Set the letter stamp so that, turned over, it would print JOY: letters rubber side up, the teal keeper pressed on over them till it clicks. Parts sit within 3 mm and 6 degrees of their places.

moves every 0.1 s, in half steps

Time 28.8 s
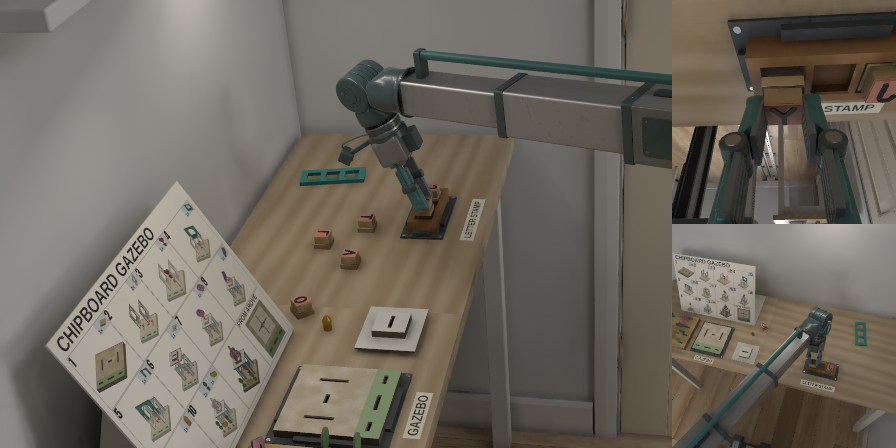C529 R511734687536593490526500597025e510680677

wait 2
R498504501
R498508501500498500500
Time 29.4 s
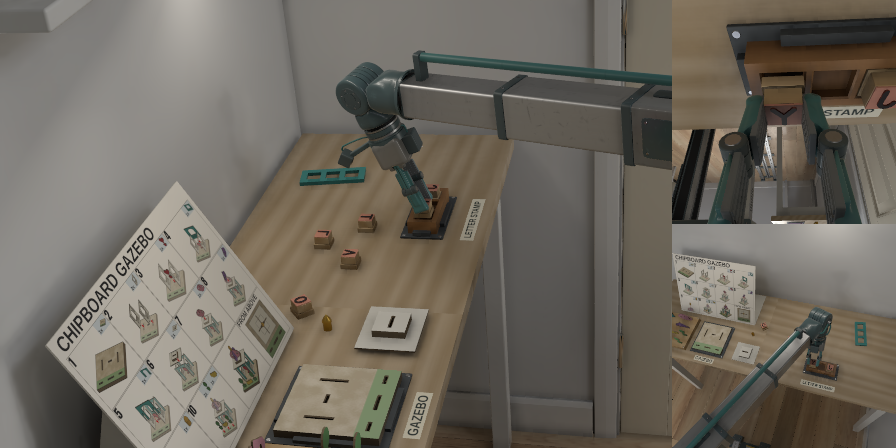C529 R510735687536593490525500597025e509681677

R500514500
R500514500
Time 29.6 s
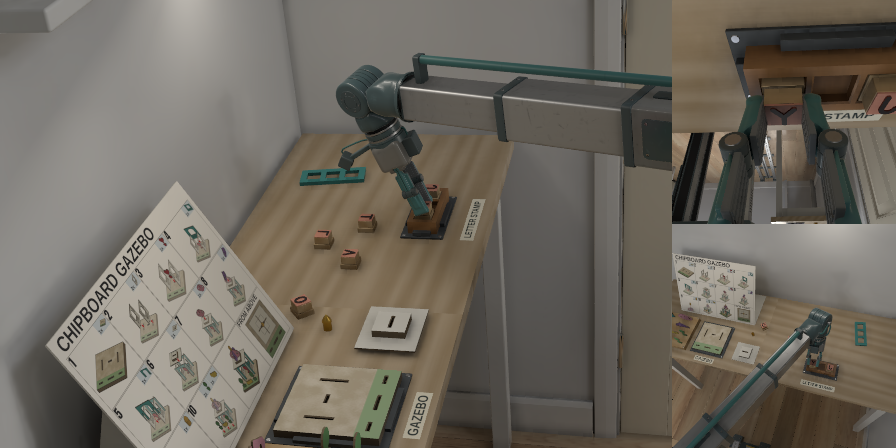C529 R510737687536593490525500597025e509682677

R500512500
R500508500
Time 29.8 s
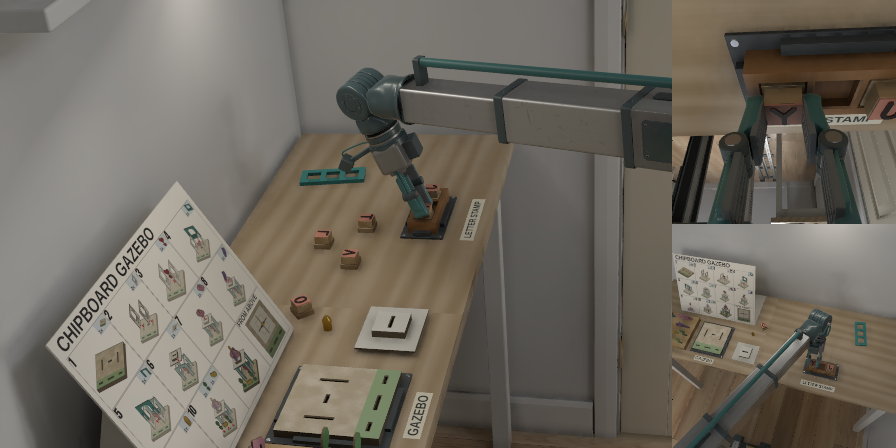C529 R510738687536593490525500597025e509683677

hold
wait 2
R500500500500500500513
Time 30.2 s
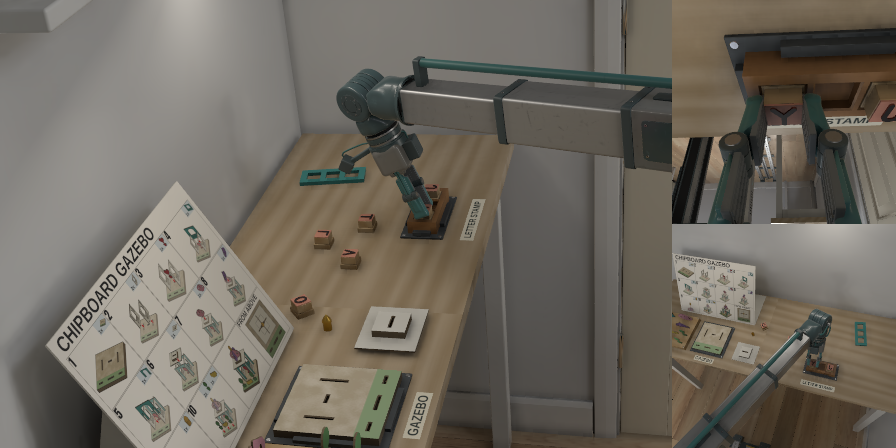C529 R510738687536593490525500597025e509683677

hold
hold
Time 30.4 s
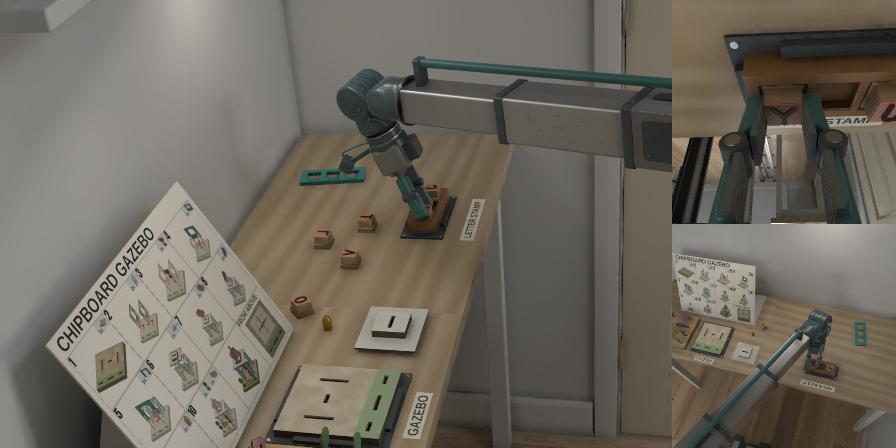C529 R510738687536593490525500597027e509683677

hold
hold
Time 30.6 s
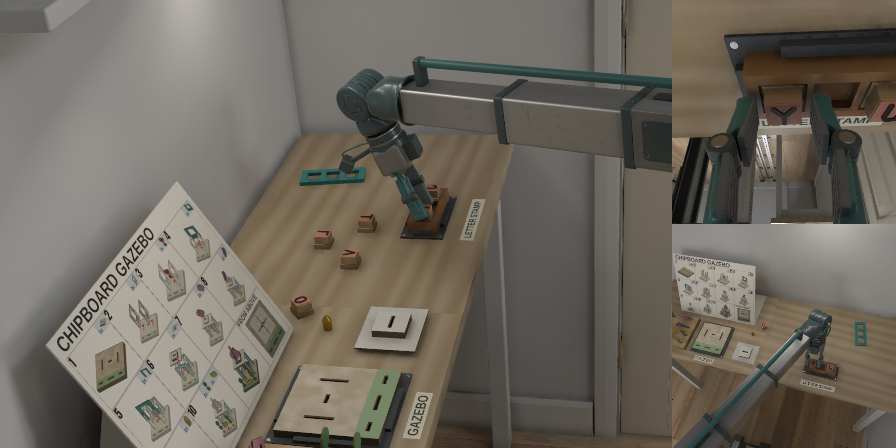C529 R510738687536593490525500597038e509683677

hold
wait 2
R496472496500494500500
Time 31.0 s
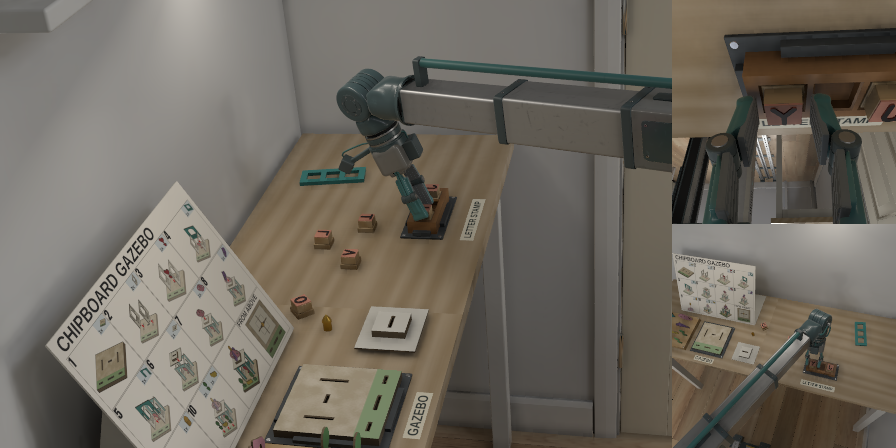C529 R510738687536593490525500597038e509683677

R488444486500484500500
R467434456500460500500
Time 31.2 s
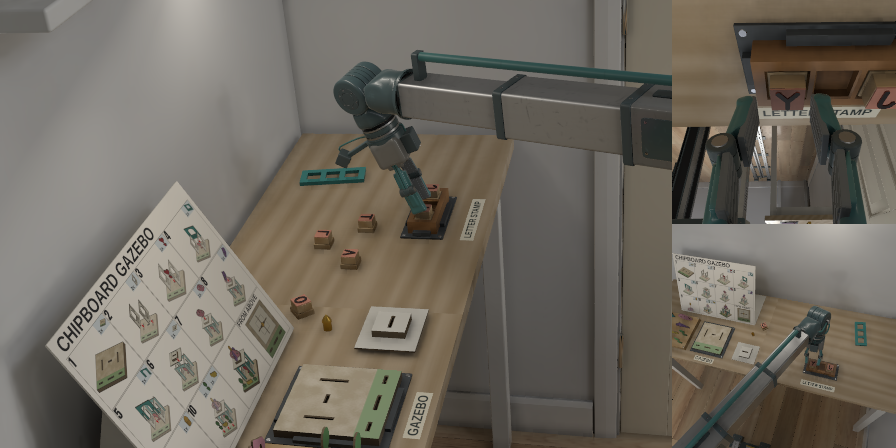C529 R509733686536593492520500598038e509680676

R446448426500436500500
R431472409500418500500
